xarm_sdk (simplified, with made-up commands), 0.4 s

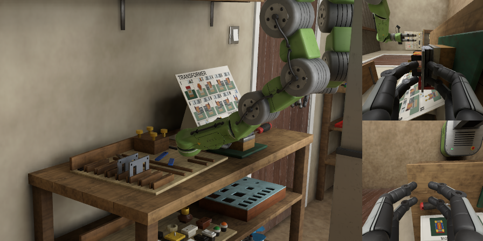R 328 -503 136, 0 0 -100, 0 100 0, 22, tips 19 -19 147, 18 19 146, -18 19 147, -18 -19 146. L 411 -83 83, -1 -100 -4, 0 4 -100, 16, tips 19 16 146, 18 -16 146, -18 -16 146, -18 16 146. Base. Camera -518 1488 536, 58 -79 -22, -80 -59 2
right.set_servo_cartesian([328.5, -503.4, 135.8, -180.0, 0.1, 179.7])
right.set_gripper_position(147)
right.move_thumb(18.7, -18.5, 146.9)
right.move_index(18.4, 19.2, 146.4)
right.move_middle(-18.4, 19.4, 146.6)
right.move_ring(-18.4, -19.3, 146.2)
left.set_servo_cartesian([411.0, -82.5, 82.9, -92.2, 0.1, 179.2])
left.set_gripper_position(106)
left.move_thumb(18.6, 16.0, 146.1)
left.move_index(18.4, -15.8, 146.2)
left.move_middle(-18.4, -15.7, 145.9)
left.move_ring(-18.4, 15.7, 146.2)
base.move(0.0, 0.0, 0.0)

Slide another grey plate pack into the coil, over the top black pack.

right.set_servo_cartesian([328.6, -503.2, 135.8, -180.0, 0.1, 179.7])
right.set_gripper_position(148)
right.move_index(18.4, 19.5, 145.9)
right.move_middle(-18.4, 19.1, 146.1)
right.move_ring(-18.4, -20.1, 146.0)
left.set_servo_cartesian([410.4, -79.4, 83.0, -93.3, 0.4, 179.2])
left.set_gripper_position(150)
left.move_thumb(18.6, 18.8, 146.6)
left.move_index(18.4, -19.2, 146.8)
left.move_middle(-18.4, -19.2, 146.4)
left.move_ring(-18.4, 19.6, 147.0)
